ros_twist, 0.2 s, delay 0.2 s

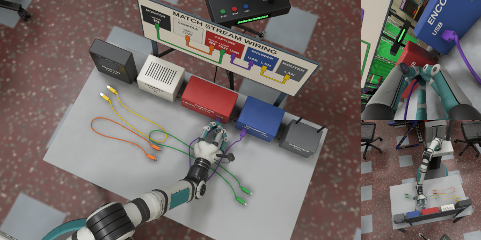R 811 -302 48, 98 5 -17, -18 36 -92, 5, tips 0 -10 144, 7 -3 143, 5 7 144, -4 11 145, -11 -8 145. Base. Camera 394 -352 1403, 27 13 -95, 43 -90 0

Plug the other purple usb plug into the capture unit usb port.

twist: {linear: {x: -0.003, y: -0.002, z: 0.003}, angular: {x: -0.02, y: 0.05, z: 0.00}}
gripper: {position: 0.004}
thumb: {thumb_x: 0.000, thumb_y: 0.000, thumb_z: 0.000}
index: {index_x: 0.000, index_y: 0.000, index_z: 0.000}
middle: {middle_x: 0.000, middle_y: 0.000, middle_z: 0.000}
ring: {ring_x: -0.005, ring_y: 0.000, ring_z: 0.000}
little: {little_x: -0.005, little_y: 0.000, little_z: 0.000}
cmd_vel: {linear: {x: 0.000, y: 0.000}, angular: {z: 0.00}}
